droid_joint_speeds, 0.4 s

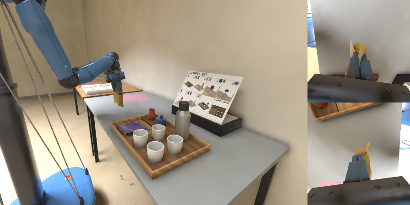R joints -23 12 105 -4 -108 -68, 497 -55 1006, 17 -1 -99, -99 1 -17, 2. L joints -24 11 102 -4 -104 -68, 496 48 984, 18 -1 -98, 98 -1 18, 7. Torso joints 798. Base. Camera 147 -1040 1233, 52 80 -30, 84 -54 2

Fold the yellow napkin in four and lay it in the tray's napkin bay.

[-0.01, 0.01, -0.01, 0.00, 0.00, 0.01, 0.99, 0.01, 0.00, 0.00, 0.00, 0.00, -0.01, 0.93, 0.000, -0.024, -0.234, -0.006]
